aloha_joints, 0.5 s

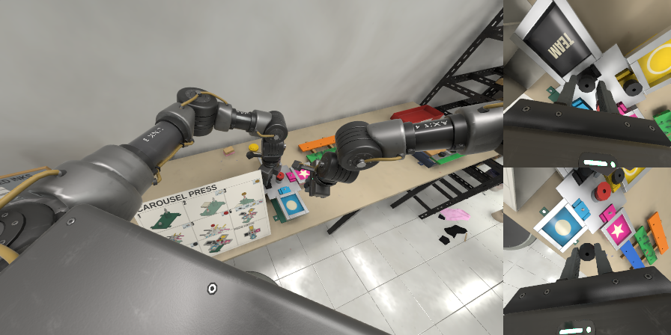R joints 103 10 -120 113 -54 -18 -93, 504 -58 204, 31 14 -94, 92 19 33, 27. L joints 82 11 -106 79 -72 -4 56, 543 103 106, 0 0 -100, 98 -22 0, 38. Torso joints 890. Base. Head 20 52. Camera 121 26 729, 58 21 -78, 34 -94 0
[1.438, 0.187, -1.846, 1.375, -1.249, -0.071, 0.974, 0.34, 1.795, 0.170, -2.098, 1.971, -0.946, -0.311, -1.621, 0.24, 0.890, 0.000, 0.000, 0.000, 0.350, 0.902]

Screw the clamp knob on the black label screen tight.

[1.436, 0.189, -1.838, 1.379, -1.258, -0.077, 1.304, 0.00, 1.796, 0.170, -2.098, 1.972, -0.947, -0.311, -1.620, 0.00, 0.889, 0.000, 0.000, 0.000, 0.348, 0.902]
